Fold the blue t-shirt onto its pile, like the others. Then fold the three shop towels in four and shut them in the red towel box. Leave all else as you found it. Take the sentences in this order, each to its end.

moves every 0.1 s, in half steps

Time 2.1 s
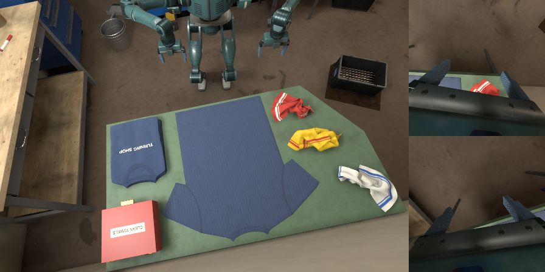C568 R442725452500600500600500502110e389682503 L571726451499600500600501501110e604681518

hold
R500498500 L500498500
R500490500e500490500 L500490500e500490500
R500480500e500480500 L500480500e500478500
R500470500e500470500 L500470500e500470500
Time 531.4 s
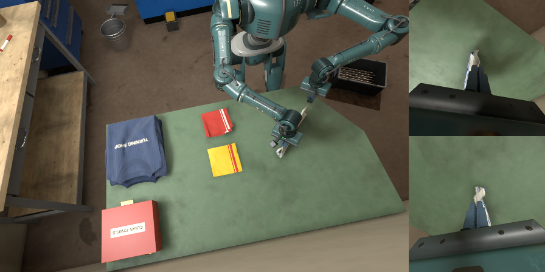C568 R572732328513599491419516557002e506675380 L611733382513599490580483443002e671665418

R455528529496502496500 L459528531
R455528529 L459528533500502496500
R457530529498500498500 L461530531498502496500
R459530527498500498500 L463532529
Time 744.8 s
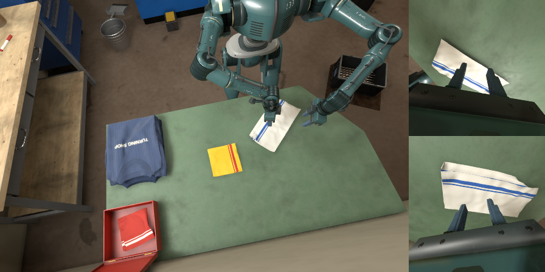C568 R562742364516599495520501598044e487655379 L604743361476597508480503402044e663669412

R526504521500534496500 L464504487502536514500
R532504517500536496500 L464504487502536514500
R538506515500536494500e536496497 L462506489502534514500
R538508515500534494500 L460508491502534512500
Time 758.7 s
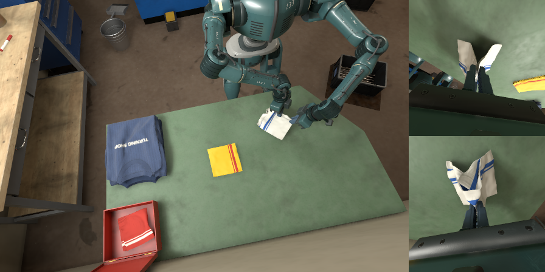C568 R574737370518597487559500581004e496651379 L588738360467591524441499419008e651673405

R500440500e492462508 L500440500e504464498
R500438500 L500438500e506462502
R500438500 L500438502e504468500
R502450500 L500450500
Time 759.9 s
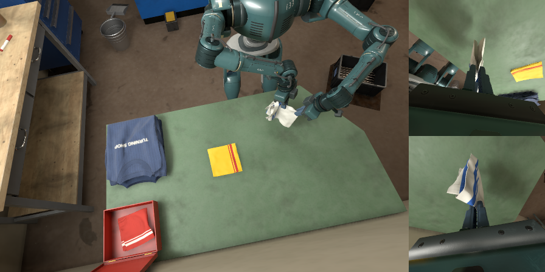C568 R573719370518597487559500581004e492641381 L588719360467591524441500419008e653664405

hold
hold
hold
hold
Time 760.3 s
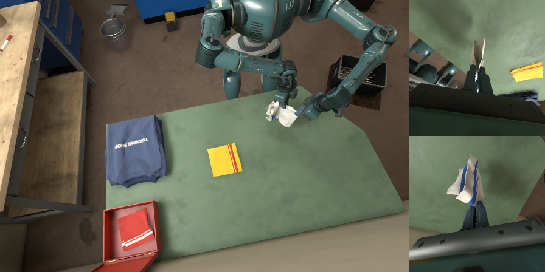C568 R573719370518597487559500581004e492641381 L588720360467591524441500419008e653664405

hold
hold
hold
hold
hold
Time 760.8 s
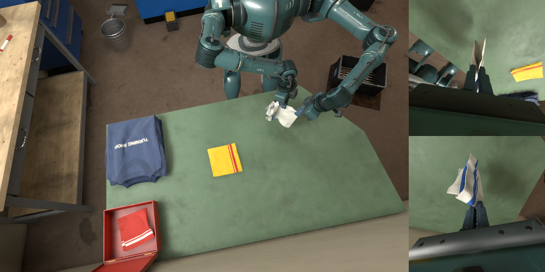C568 R573719370518597487559500581004e493641381 L587720360467591524441500419008e653664405

hold
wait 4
L500500500500500500508
hold
L500498498
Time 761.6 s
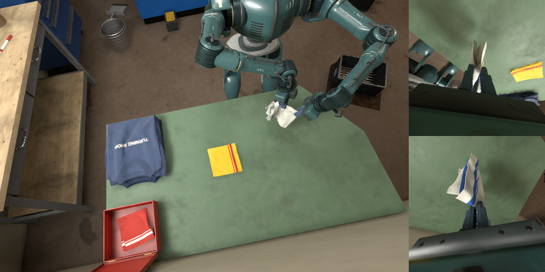C568 R573719370518597487559500581004e493642381 L588720360467591524441500419016e653664405

hold
L500500500500500500512
L502500500
L502498500500500500514
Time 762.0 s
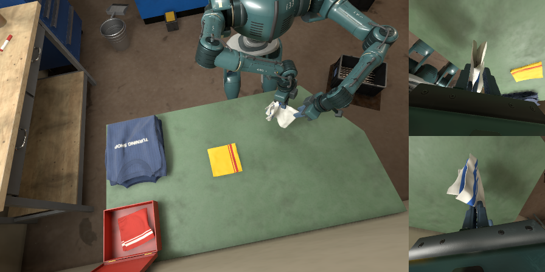C568 R573719370518597487559500581004e493641381 L588719360467591524441500419032e653664405

L502496498
L506490494500498500503
R500498500 L518478484500496500500
R500494500498502498500 L530464477500494500500
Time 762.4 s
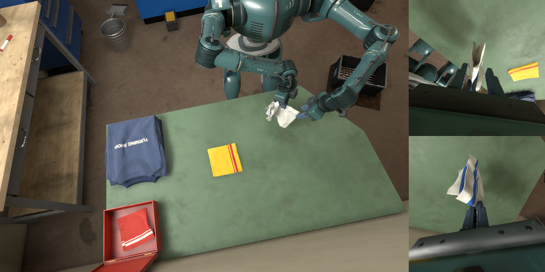C568 R573718370518597486559500581004e493641381 L591716357467591523442500418040e653663405

R500490500498504496500 L538458479500490498500
R498486498498508498500 L542462487500484496500
R494486496498514498500 L542468497498476496500e530476521
R488484496498518496500 L542474503498472494500e539478531
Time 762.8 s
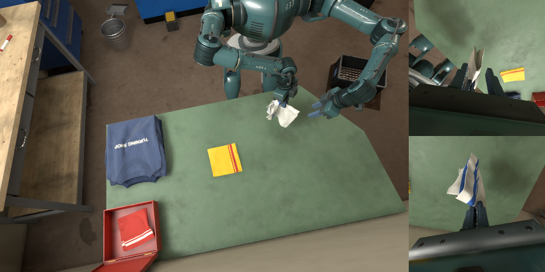C568 R573716370519597484564500577004e491640382 L598708355466592519452501412040e657658408

R482482494498518496500 L544476507498470492500e539480533
R476482491498518498500 L546480509498468492500e539482535
R470480489498518498500 L548482513498468492500
R466478489496520498500 L550486517498468492500
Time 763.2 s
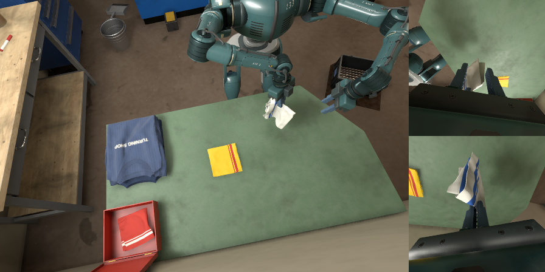C568 R567711368519596478575500566004e486636384 L610703357469595508478501402040e666654415

R462476489496520498500 L550488521498470492500
R464476489498516498500e468482515 L548492521498472494500
R470480491498512498500 L538496519498478496500
R480488492500508500500 L524500513500486496500
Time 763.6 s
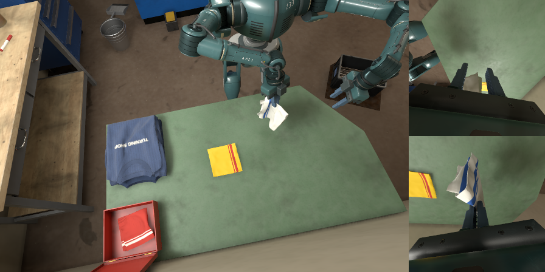C568 R560707366517595474582500557004e479633387 L619702362472596500497500400040e674653425

R492496496500504500500 L510500506
R498498498
L500500500
hold
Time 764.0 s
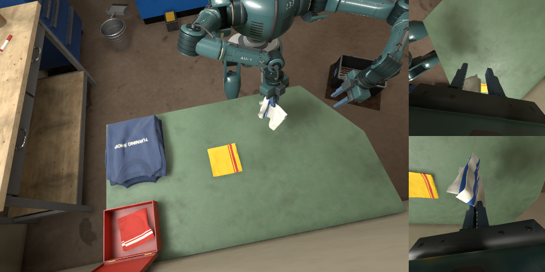C568 R559706365517595474583500556004e478633387 L620702362472596501498500400040e674653426

hold
hold
hold
hold
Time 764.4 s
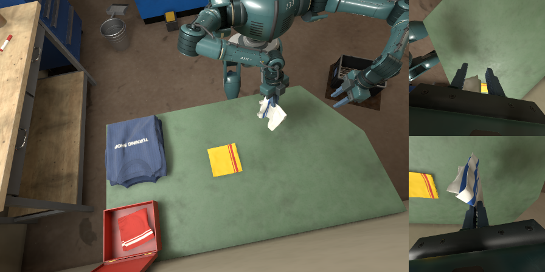C568 R559706365517595474583500556004e478633387 L620702362472596501498500400040e674653426

hold
hold
hold
hold
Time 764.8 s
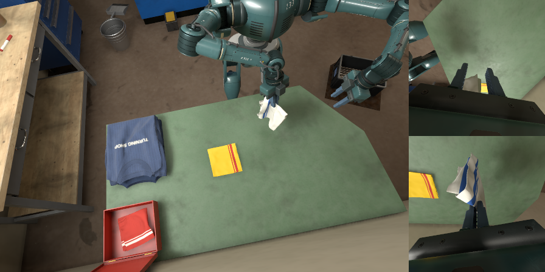C568 R559706365517595474583500556004e478633387 L620702362472596501498500400040e674653426

hold
hold
hold
hold
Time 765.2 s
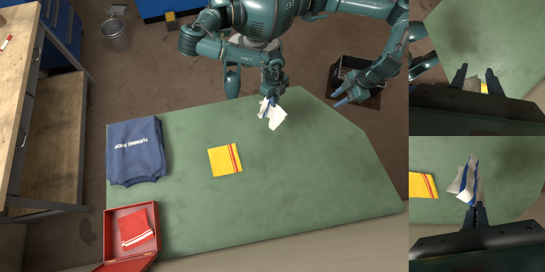C568 R559706365517595474583500556004e478633387 L620702362472596501498500400040e674653426

hold
hold
hold
B500498501
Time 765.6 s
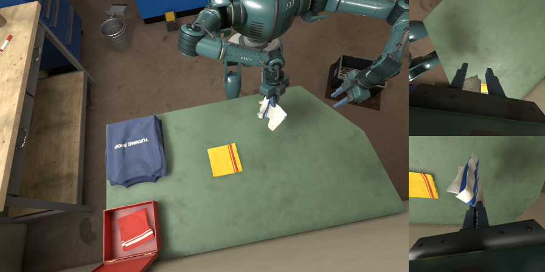C568 R559706365517595474583500556004e478633387 L620702362472596501498500400040e674653426

B499496503
B498493504
B498490505
B498488507
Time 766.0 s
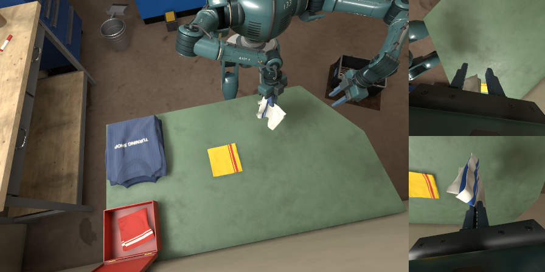C568 R557706366517595474582500557004e476633387 L618702363472596500499500400040e672653427

B497485508
B496483510
B496481511
B496479512
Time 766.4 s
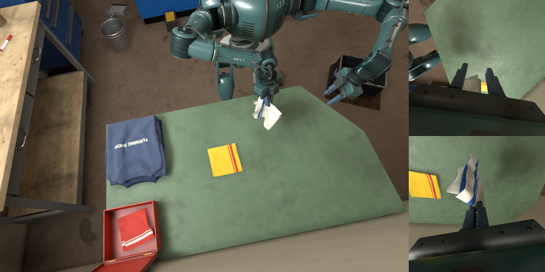C568 R553706366518595475581500559004e471633385 L614702366472596500502500400040e666653431

B496476513
B495474515
B494473516
B494471517
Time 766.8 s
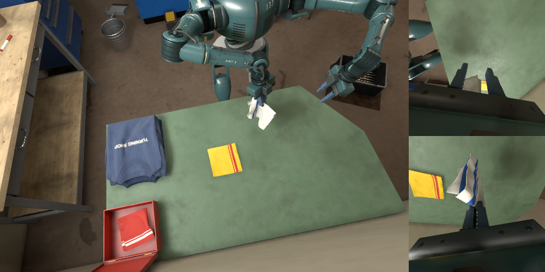C568 R546706367519595476577500563004e464633382 L607702369472596498507500400040e656653437

B494469517
B494468518
B494466519
B493465520
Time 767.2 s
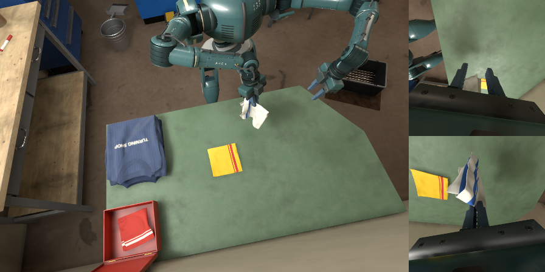C568 R537706367521595477574500568004e455633377 L598702373472596497513500401040e644653443

R500500500 B493464521
B493463521
B493462522
B493461522
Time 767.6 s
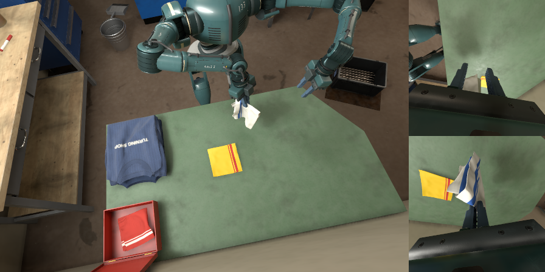C568 R528706367522595478569500572004e445633372 L588702377473596495519500402040e629653449

B493461522
B492461522
B492460523
B492460523
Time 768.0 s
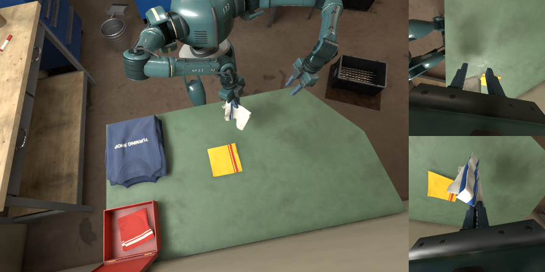C568 R519706366523595480565500576004e435633365 L578702379473596493525500403040e613653455

B493461523
B493461522
B493462522
B493462521
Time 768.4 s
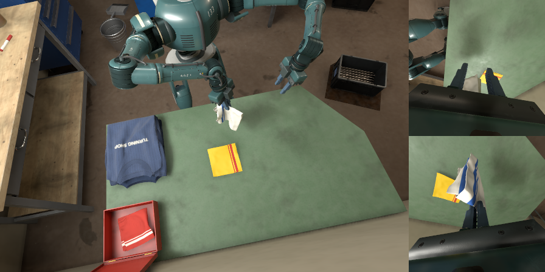C568 R509706364525595482559500581004e425633357 L567702382474596491532500405040e597653460

B493463521
B493464520
B493466520
B493467519
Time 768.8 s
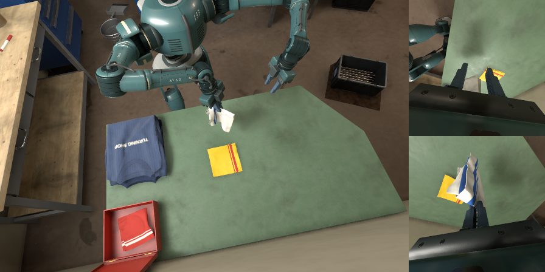C568 R499706362526595483554500584004e417633350 L557702383474596490538500407040e581653463

B494468518
B494470517
B495472516
B495474515
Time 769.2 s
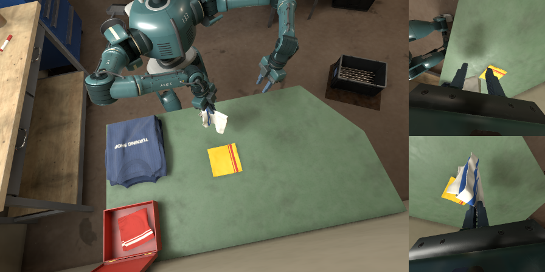C568 R491706359527595485549500587004e410633343 L547702384475596488543500410040e568653465

B495475514
B495477513
B496480512
B497482510
